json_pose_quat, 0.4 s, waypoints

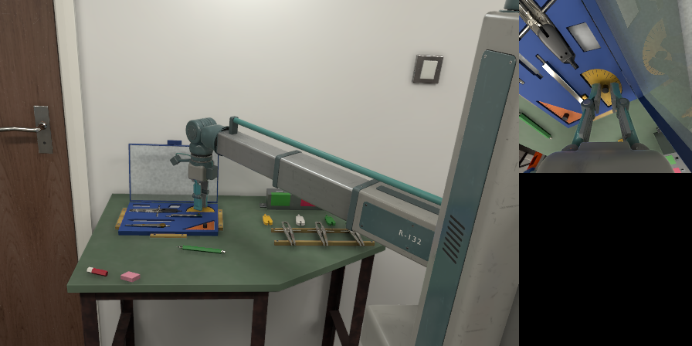R 712 546 31, -1 0 -100, 87 -50 -1, 17. Camera -549 519 630, 93 -11 -36, -9 -99 6
{"arm": {"position": [0.712, 0.546, 0.031], "rotation": [0.004, -0.866, -0.500, 0.004], "gripper": 0.017}}

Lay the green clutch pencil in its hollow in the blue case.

{"arm": {"position": [0.706, 0.545, 0.050], "rotation": [0.004, -0.862, -0.506, 0.004]}}
